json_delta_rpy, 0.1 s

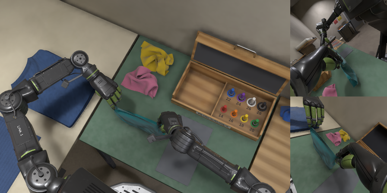R 420 -7 1011, -13 22 -97, 86 51 0, 0, tips 16 47 123, 24 55 127, 5 49 125, -13 47 122, -28 49 110. L 420 208 1011, -13 -42 -90, 26 86 -44, 0, tips 14 -56 120, 24 -56 127, 5 -39 121, -13 -47 122, -27 -49 109. Base. Camera 84 -174 2371, 29 19 -94, 45 -89 -4

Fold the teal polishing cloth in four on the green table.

{"right": {"position": {"x": -6.8, "y": -0.9, "z": -5.2}, "rotation": {"roll": 0.0, "pitch": 0.1, "yaw": 0.8}}, "left": {"position": {"x": -6.6, "y": -0.1, "z": -4.9}, "rotation": {"roll": 0.2, "pitch": 0.0, "yaw": 0.1}}}
